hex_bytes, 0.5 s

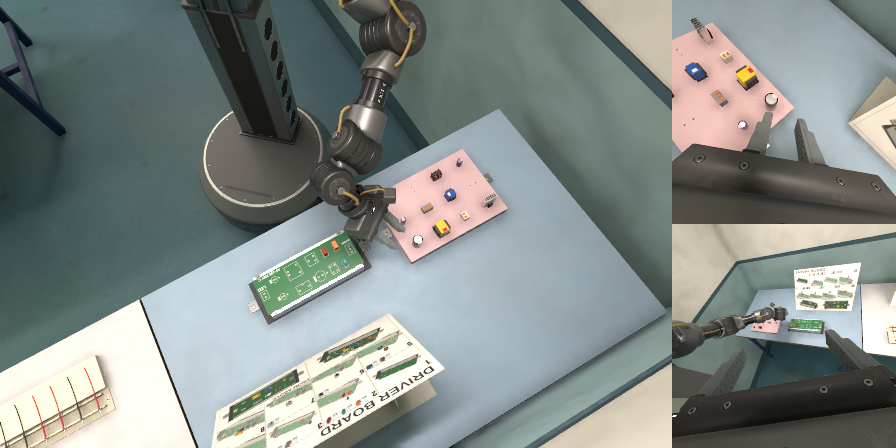R -443 425 587, 68 56 -47, -61 9 -79, 110. L 60 955 333, 60 75 -28, -42 0 -91, 32. Camera 1037, -7 93 36, 100 7 0

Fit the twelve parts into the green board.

8008008008008008000009C55A099EB1B815482B58
